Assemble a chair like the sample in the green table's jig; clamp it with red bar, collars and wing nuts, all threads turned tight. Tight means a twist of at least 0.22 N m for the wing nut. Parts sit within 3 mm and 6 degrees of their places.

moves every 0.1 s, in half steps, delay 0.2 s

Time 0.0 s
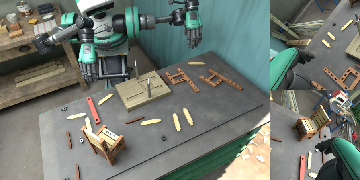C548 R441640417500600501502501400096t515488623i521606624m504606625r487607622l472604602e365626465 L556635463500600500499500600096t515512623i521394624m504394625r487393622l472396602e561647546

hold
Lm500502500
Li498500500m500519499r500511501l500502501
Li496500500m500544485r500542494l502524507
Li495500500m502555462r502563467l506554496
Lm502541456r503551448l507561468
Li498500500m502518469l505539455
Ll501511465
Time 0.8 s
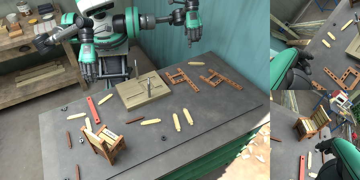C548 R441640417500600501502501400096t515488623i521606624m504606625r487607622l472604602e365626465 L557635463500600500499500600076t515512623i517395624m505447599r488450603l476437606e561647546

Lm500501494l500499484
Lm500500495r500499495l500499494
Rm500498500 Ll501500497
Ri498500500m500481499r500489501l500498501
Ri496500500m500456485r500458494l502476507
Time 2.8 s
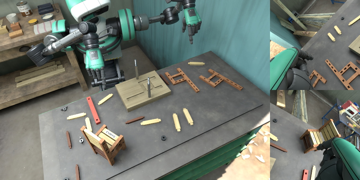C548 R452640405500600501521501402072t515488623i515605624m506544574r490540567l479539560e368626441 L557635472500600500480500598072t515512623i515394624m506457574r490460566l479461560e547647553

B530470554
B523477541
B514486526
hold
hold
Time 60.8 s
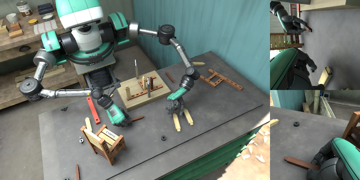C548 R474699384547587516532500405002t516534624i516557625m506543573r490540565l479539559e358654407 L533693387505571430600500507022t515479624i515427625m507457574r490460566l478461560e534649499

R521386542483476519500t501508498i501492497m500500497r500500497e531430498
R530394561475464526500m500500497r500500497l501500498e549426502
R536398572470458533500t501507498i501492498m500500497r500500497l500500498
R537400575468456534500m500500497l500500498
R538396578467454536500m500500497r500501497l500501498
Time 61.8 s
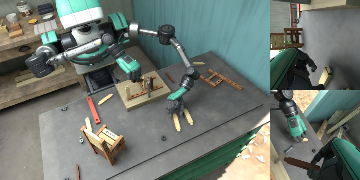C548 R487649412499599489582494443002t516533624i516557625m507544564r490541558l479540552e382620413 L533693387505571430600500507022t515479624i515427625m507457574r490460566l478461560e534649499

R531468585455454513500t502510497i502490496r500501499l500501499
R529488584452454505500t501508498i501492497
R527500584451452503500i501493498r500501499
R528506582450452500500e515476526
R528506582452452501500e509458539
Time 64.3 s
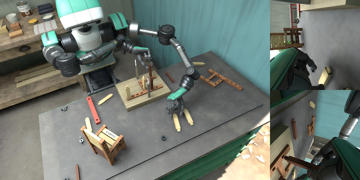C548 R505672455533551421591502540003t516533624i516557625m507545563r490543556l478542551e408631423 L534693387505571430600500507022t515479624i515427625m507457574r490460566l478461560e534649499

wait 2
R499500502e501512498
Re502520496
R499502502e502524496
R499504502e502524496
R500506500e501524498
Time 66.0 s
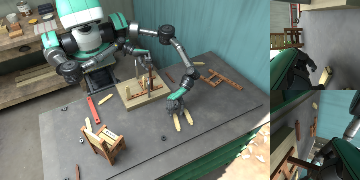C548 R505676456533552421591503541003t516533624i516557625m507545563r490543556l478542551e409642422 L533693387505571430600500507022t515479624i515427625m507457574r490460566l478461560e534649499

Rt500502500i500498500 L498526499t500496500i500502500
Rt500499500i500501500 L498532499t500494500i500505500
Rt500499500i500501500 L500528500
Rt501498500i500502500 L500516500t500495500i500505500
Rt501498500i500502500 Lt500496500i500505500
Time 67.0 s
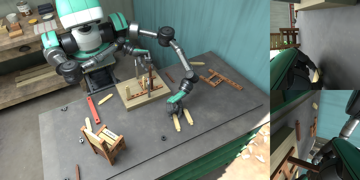C548 R505676456533552421591503541010t516529624i515562626m507545563r490543557l478541551e409642422 L533699387505571429600500507009t514470625i515434626m507457574r490460566l478461560e533652499

R485478530509488495500m500500504r500499505l500500503 L502500501500502500500t501487496i502515495m500500497r500500497l501500497
R473460552516480494500m499500502r500500504l500500502 L502484501496506498500t502481493i503519493
R461444566522474494500t500498500i500502500m499500502l500500502e471478481 L500462500490512498500m500500497r500500497
R441432560526468491500t500497500i500503500m500500502r500500502e446464468 L501426503480522496500t501487496i502513496m500500497r500500497l501500498
R425426537527468492500e419476456 L499402506475532493500t501493498i501508498m500500497l501500498e499496497
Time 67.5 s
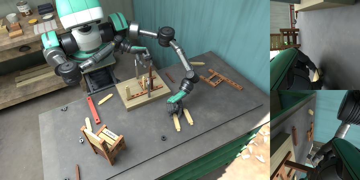C548 R502672462541555427588498548011t515528624i515566626m507543572r490540564l478540558e406642420 L533698387504570429600500505007t515468624i515437625m507457572r490460564l479461557e533652499

R411428499527470494500e390498448 L492392514468538493500t501492498i501509498m500500497r500500497l500500498e499504502
R407434464524474495500e364510447 L479394524463542495500t501489497i502511497m500500497r500500497l500500498e501512507
R407440442521478496500e346514457 L465406540458546497500t501487496i502513496m500500497l500500498e505522519
R413442434520478498500e343512475 L455414553455548498500t502485496i503515495m500500497r500499498l500499498e505532524
R432442420524476500500e351514492 L450420561454548500500t502483495i503517494m500500497r500499498l500499498e503536523
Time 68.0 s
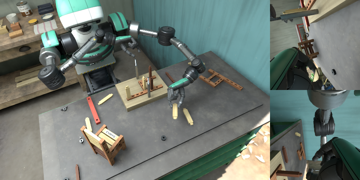C548 R487657470559565452574482565015t515526624i515568626m507543574r490540566l478540559e384638409 L532677389488554417598494482007t515469624i515436626m507456568r490460560l479460555e534651500

R453444403529474499500e381526503 L444424565455548502500t502481494i503518494m500499498e497540516
R479444386532474501500e432544506 L438432567457546503500r499499499l500499499e496544514
R499448377534472502500 L435442570462542503500m500499499l500499499e492548514
R510452376536470503500 L428454576465536505500r499499499e489560521
R513454379534470502500 L422464580471530507500e483570525
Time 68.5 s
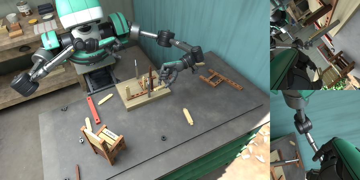C548 R469641449567572484557463574015t515525624i515568626m507543574r490540566l478540559e352645407 L517653405450518415582477447007t515468624i516437625m507456563r490459557l479459552e534660506

R512458387534472502500 L419476582477526508500e476578525
R513464399530476502500 L425484577480522506500r500498499e469576517
R518490438519484502500 L449506552487514505500e466568507
R525510478508492501500 L476524525e470552500
R519516502 L493524506e480530496
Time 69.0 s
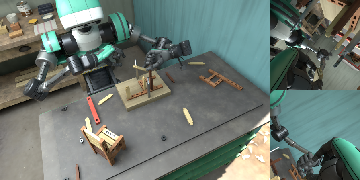C548 R472630424566572520540443572015t515525624i515568626m507543574r490540566l478540559e365653406 L499644423432498427569466436007t515468624i516437625m507455563r490458556l478458551e530677512

L497510501t502488496i501513496
L497502501499502502500t502492498i500508498
L497500501
hold
R502502501 Lt501492498
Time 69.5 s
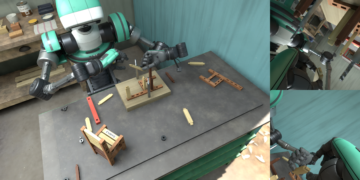C548 R476631419565571528536439570015t515525624i515568626m507543574r490540566l478540559e370654407 L495648428429493430567465435008t515469624i515437625m507455563r490457556l478458551e525684512

R514510504502496501500 Li501508498r500500501
R524518506504492500500 Lt500493498i501507498m499500501l500500501
R531524509504492502500 Lr500501501
R528526510504494502500t500504500i500496500 Lt500494498m500500502r500501501
R523524512t500506500i500494500
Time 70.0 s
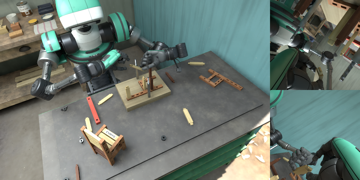C548 R478633420564571531535438570015t515525624i515568626m507543574r490540566l478540559e372655407 L495648428429493430567465435008t516469624i515436626m507455563r490457556l478458551e525684512

R518520510i500494500 Lt501494499r500500501l501501501
R510510507t500505500i500494500
R504504502t500504500i501494500 Li501506499m500500501r500500501
Rt500504500i501494500
Rt500505500i501493500
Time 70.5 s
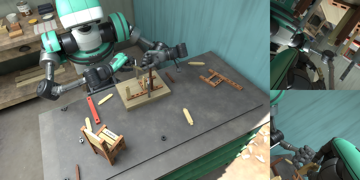C548 R483639422562571534533437570006t515531624i515562626m507543574r490540566l478540559e377657408 L495648428429493430567465435008t515470624i515437625m507455565r490458558l478459552e525684512

Rt500503500i500496500 Lt500494498
Rt500505498i500494497r500500499
Rt501510496i502490495m500500498r500500497l501500498
Rt501514495i502487494m500500497 Lt500496499i500505498
Rm500500497r500500497l501500497 Lt500499500i500502500
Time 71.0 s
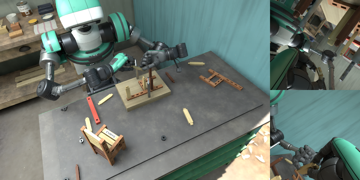C548 R483639422562571534533437570001t515534625i516557627m507543574r490540566l478540559e377657408 L495648428429493430567465435008t515469624i515436626m507455565r490458558l478459553e525684512

Rt501512496m500500497r500500497 Lt501500500i500499500
Rm500500497r500500497l500500498 Lt501501500i500499500
Rm500500497r500500497l500500498 Lt501502500i500498500
Lt500503500i500498500
Rm500500497r500500497l500501498 Lt500506500i500494500m500500501r500500501l500500501
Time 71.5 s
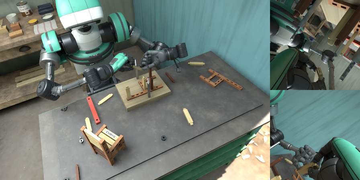C548 R483639422562571534533437570000t515535624i516556625m507543569r490540561l479540556e377657408 L495648428429493430567465435010t515470624i515435626m507455565r490458558l478459553e525684512

Lt500507500i500493499m500500502r500501504l500501504
Rm500500497r500501498l500501498 Li500495499m500503505r500501505
Lt500503500i500498500m499501507r500500503l500500503
Lr500500502l500500502
Rm500501498r499501499l500501499 L503500503r500500502
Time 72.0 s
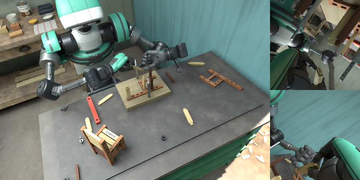C548 R483639422562571534533437570000t515535624i516556625m507543565r491540558l479541553e377657408 L495648428429493430567465435021t515478624i515428625m507456568r490459562l478460556e525684512

L509500508i500501500m500500502l501500502
L517500516m500500501r500500502
Rm500501499r500501499 L521500522r500501501
L521502522r500501501l500501501
L519502521
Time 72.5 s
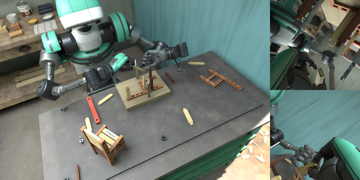C548 R483639422562571534533437570000t515535624i516556625m507544563r490541557l478542551e377657408 L497648430429493430567465435022t515479624i515427626m506457574r490459565l479460559e525684513

L511500514
hold
hold
hold
R490494502499502502500 L509498510504496500500
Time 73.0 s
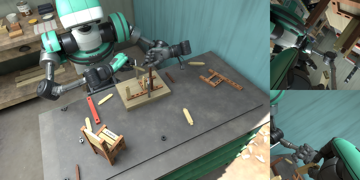C548 R483639422562571534533437570000t515535624i516556625m507545562r490542556l478542551e377657408 L500648434429493430567465435022t515479624i515427626m506457574r490460566l478461560e526684516

R478492506498506506500 L517496521510490498500
R468506523494516515500 L517486525519476497500e515482552
R461526544490524524500 L512478523528464497500e517472566
R456544562486532533500 L508470521537454496500e518462573
R457552569485536539500 L510466522542450494500
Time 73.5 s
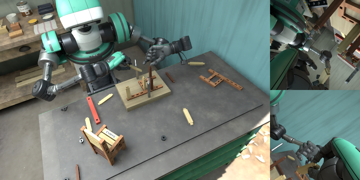C548 R479640425559576527543442569000t515535624i516556625m507545562r490542556l478542551e372656407 L504647437437501422574470440022t515479624i515427626m506457574r490460566l478461560e527683521

R477560568486538542500 L510466522544446495500
R505562563490536544500e507424499 L510466522544446495500
R543562551495534546500e560422502 L509468519544446499500
R573560538498532545500 L510466517544446504500
R584556528500530541500 L511468516542444509500
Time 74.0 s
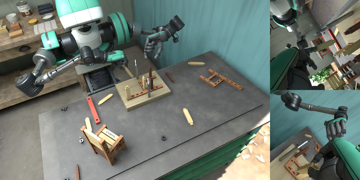C548 R473655439533594502578472555000t515535624i516556625m507545562r490542556l478542551e360643406 L507640442478535409594483470022t515479624i515427626m506457574r490460566l478461560e532671538

R579548523502526536500 L511468516540444513500
R560534517502518525500 L511470516536444518500
R539520510500512515500 L512468514535442520500
R518510503 L510470513536442522500
R506502502501502503500 L510470511535444520500
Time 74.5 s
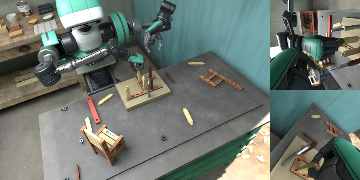C548 R488667445503600497593498538000t515535624i516556625m507545562r490542556l478542551e385632411 L511634446511562423599494510022t515479624i515427626m506457574r490460566l478461560e534655545

L511474509531448518500
R500498500500500500500 L509476508528454516500
L508482508520466513500
L505488504514478508500
hold
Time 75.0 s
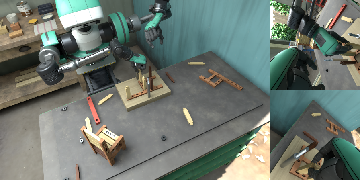C548 R490669445499600497594502535000t515535624i516556625m507545562r490542556l478542551e389631412 L515628449529584454584501554022t515479624i515427626m506457574r490460566l478461560e533636548

hold
L500500500500500500500
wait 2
R500504500501500503500
R502506501502498505500t502512496i502488496r500501500
R502508501
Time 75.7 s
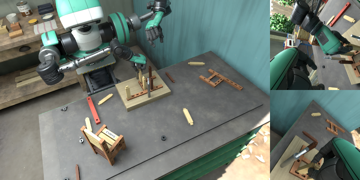C548 R491669445500600497594501535000t515535624i516556625m507545562r490542556l478542551e389631412 L515627450530588463578500562022t515479624i515427626m506457574r490460566l478461560e532631548

R502506501
R500508500
R500508500e500498500
R500510500e500498500
R500510500
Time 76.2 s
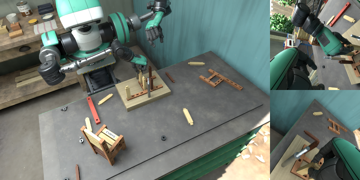C548 R491670445497600498593503536000t515536624i516557626m507545562r490543556l478542551e390632412 L515627450530588463578500562022t515479624i515427626m506457574r490460566l478461560e532631548

R498508499
R498508499
hold
R499502502
hold
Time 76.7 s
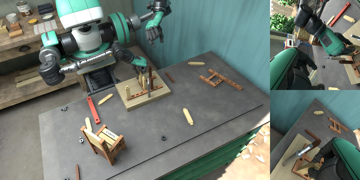C548 R491673445497600498593503536000t515536624i516557626m507545562r490543556l478542551e390633412 L515627450530588463578500562022t515479624i515427626m506457574r490460566l478461560e532631548

hold
Rt502509498i502490497
Rt501503499i501497499
Rt500499500i500501500
Rt500499500
Rt500498500i499502500
Rt500498500i499502500
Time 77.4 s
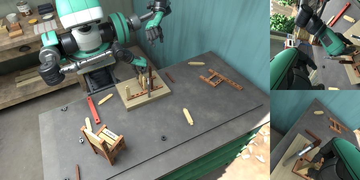C548 R491673445497600498593503536002t515534624i516558626m507545562r490543556l478542551e390633412 L515627450530588463578500562022t515479624i515427626m506457574r490460566l478461560e532631548

R500500500t500495500i499507500m500500502r500499501l500499501
Rt500496500i499506500m500497504r500498504l500500503
Rt500498500i500504500m499499505r500499503l500498505
Rm499499508r500499507l500499503
Rr500499505l501498504
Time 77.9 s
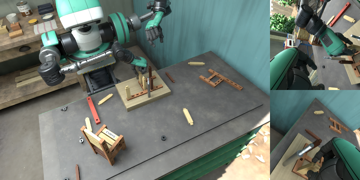C548 R491673445497600498593503536009t515530624i515563626m507544564r490542558l478541552e390633412 L515627450530588463578500562022t515479624i515427626m506457574r490460566l478461560e532631548

Rm500500505r500499505
R500496500l501499503
R500480500m500500502
R497458501500502500500t500497500i500502499
R484436497498510499500t500492500i500508499l500500501
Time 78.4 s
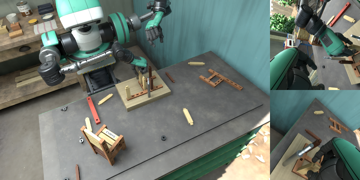C548 R491673445497600498593503536010t515529624i516565626m506543573r490540565l479539558e390633412 L515627450530588463578500562022t515479624i515427626m506457574r490460566l478461560e532631548

R467428490494522499500t500492500i499508500e467448501
R440456483492540499500e436440496
R420496478490554498500
R408526475488562497500
R406536475487564499500
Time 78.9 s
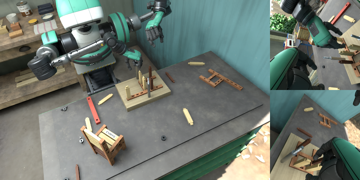C548 R482661442497600494599504516021t515522624i515573625m506543574r490540566l479539560e383623412 L515627450530588463578500562022t515479624i515427626m506457574r490460566l478461560e532631548

R411552474487562501500
R414568476488560503500e459484504
R421584477489558504500e479490504
R423590476491556507500
R429588478491552507500
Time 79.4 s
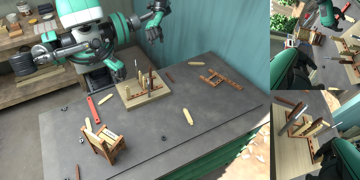C548 R459673435492599485593501463022t515521624i515573626m506543574r490540566l479539560e365616412 L515627450530588463578500562022t515479624i515427626m506457574r490460566l478461560e532631548

R436580481491548505500
R454562486492536503500
R469542491494524504500e518504499
R485520495
R494506498499504502500
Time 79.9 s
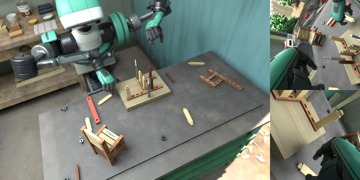C548 R443692430483597482571500430022t515521624i515573626m506543574r490540566l479539560e365619411 L515627450530588463578500562022t515479624i515427626m506457574r490460566l478461560e532631548

R500498500
L499500502
hold
R500502500 L498498499t500497500i500504500
R499514497 L492484494500496504500
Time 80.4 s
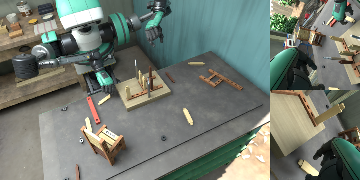C548 R442694430481597482569500427022t515521624i515573626m506543574r490540566l479539560e366619411 L515627450530588463578500562022t515479624i515427626m506457574r490460566l478461560e532632548

R498528495500502500500t500503500i500496500 L482472486499492508500t501491498i501509498m500500499r500500499l501499499
R497532497t500505500i500494500 L460464465498480519500t499500500i500502500m500500501r500500501l501500500
R498530499i500494500 L438466447498468530500t500495499i500507499m500499500r500500499l500500499
R498518499t500504500i500494500 L419464430497460538500t499502501i499498501m500499501r500500501l500500501
Rt500504500i500494500 L409462423495456541500
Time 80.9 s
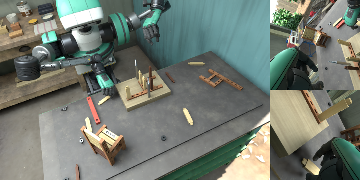C548 R442699429481597482568500427017t515524624i515569626m506543574r490540566l479539560e367621410 L510622446525590465571507570013t515474624i516433625m506457574r490460566l479461559e530624548

Ri501494500 L406464420494456543500
Rt501504500i501493500 L406470420493458541500
Rt501505500i501493500 L404484419493466536500
R498506499502500501500t500501500i500496499 L402498420493472527500e443424449
Rt501508498i501491497l500500499 L400512419494478519500e454440434
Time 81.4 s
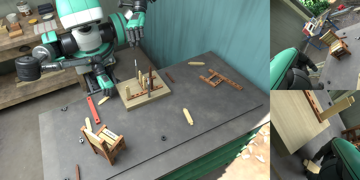C548 R442700429481597482568499427011t515527624i515563626m506543574r490540566l479539560e368622410 L489615429507595468539527588015t515474624i515432626m506456574r490460566l479461560e520600541

R497502501t502515496i503485494m500500497r500500497l501500497 L400520419492484514500e463456421
R498488499498498504500t502520494i503481493 L402524420493488512500e465466415
R501466494493496506500m500500497r500500497 L409524428493488510500e474482410
R506440487481492514500t502517495i503484494m500500497r500500497l501500497 L426518444494490508500e495504415
R511424481468488523500t501511497i502489497m500500497 L451512463495494507500e516522428
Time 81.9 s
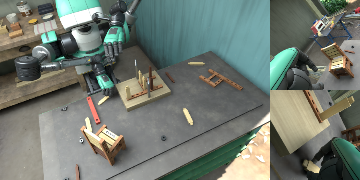C548 R441698429480596481569500427008t515528624i516560626m506543571r490540563l479539557e368622410 L461618406497593464516536592015t515474624i515432626m506456574r490460566l479461560e508586524

R516410474456484531500t501509498i501491498m500500497r500500497 L477502482496496505500e516520457
R517400470452482536500i501491497m500500497r500500497l500500498
R514396469448480539500m500500497
R512394468448480539500m500500497r499501498l500501498e522434549
R511398465449480537500t501512497i501489496m500500497e514438552
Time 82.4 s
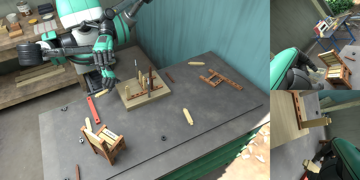C548 R444676421464578449578496438009t515528624i516560626m506544567r491540559l479539554e374608417 L453620400495592462510539592015t515475624i515432626m506456574r490460566l479461560e508588509

R511402465447480536500t502514497i502487496m500501498l500501499e507444549
R511420465446478533500t502515496i502485495m500501498r500501499l500501499e509456545
R510442463443480530500t502517495i503483494e513468536
R510472463441480525500t501515496i502485495r500501499l500501499e520494513
R508492462440480522500t502517495i503483494r500501499e529508504
